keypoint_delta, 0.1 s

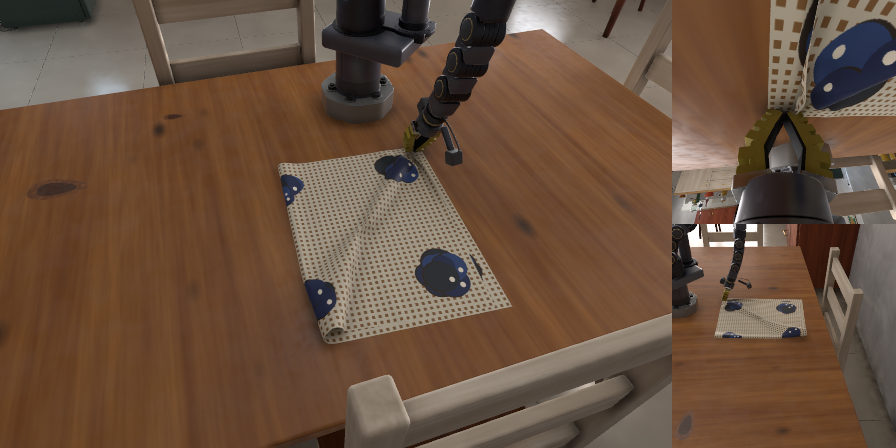R 163 558 737, -21 92 33, -96 -12 -27, 0. Camera 576, 0 74 68, 100 0 0

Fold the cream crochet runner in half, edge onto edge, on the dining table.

R500493499
